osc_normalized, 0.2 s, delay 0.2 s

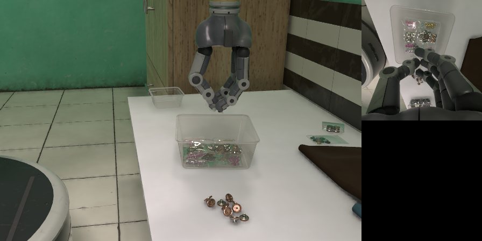R 628 55 446, 0 0 -100, 99 -12 0, 0, tips 0 -16 174, 30 -8 173, 0 6 178, -30 -6 173. Camera 403 -731 691, 16 93 -34, 99 -17 0

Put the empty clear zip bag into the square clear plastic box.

[0.003, 0.050, -0.047, -0.007, 0.003, -0.019, 1.00, 0.000, 0.000, 0.000, 0.000, 0.000, 0.000, 0.000, 0.000, 0.000, 0.000, 0.000, 0.000]
